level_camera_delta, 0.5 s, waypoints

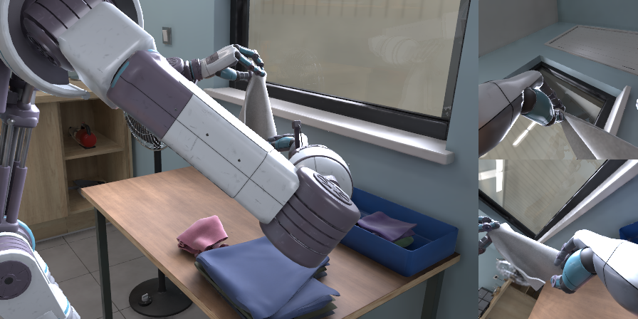R 95 372 1286, -74 18 65, 66 1 75, 25, tips 22 35 153, 30 80 154, 6 81 154. L 60 174 1364, 88 33 35, -45 82 36, 0, tips 21 -45 155, 30 -63 155, 6 -61 154. Base. Camera 619, 1 31 95, 100 -2 0

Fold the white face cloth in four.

R500500500500500500501t500500500i500500500m500500500 L500500500t502482494i499511497m501503499 B500500500
